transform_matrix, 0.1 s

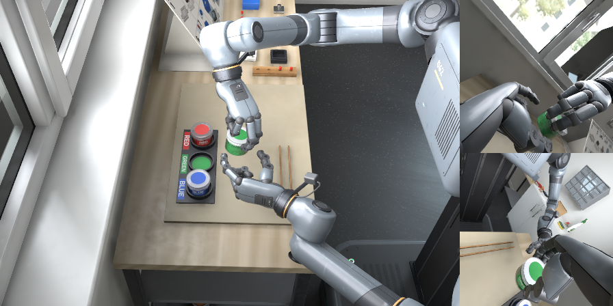R 535 -69 945, 15 10 -98, -55 84 0, 52, tips 16 12 124, 27 81 125, 6 81 124, -13 42 57. L 529 -20 917, 24 -97 -6, -97 -24 -4, 47, tips 17 -3 123, 27 -89 125, 6 -43 74, -13 -40 67. Camera 565 736 1818, -1 -65 -76, -100 1 0
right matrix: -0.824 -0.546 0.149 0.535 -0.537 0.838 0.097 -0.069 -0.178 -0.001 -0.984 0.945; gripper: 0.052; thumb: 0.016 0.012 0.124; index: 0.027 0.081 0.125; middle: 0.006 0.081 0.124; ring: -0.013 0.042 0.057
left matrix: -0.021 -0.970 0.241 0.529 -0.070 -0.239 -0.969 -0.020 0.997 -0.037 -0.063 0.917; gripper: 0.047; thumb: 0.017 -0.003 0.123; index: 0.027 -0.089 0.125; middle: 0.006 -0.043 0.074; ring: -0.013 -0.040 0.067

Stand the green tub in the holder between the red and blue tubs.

right matrix: -0.824 -0.547 0.148 0.535 -0.539 0.837 0.096 -0.070 -0.176 -0.001 -0.984 0.946; gripper: 0.038; thumb: 0.019 0.039 0.119; index: 0.026 0.067 0.123; middle: 0.006 0.067 0.121; ring: -0.013 0.041 0.057
left matrix: -0.025 -0.969 0.245 0.537 -0.073 -0.242 -0.967 -0.048 0.997 -0.042 -0.065 0.915; middle: 0.006 -0.044 0.074; ring: -0.013 -0.040 0.066
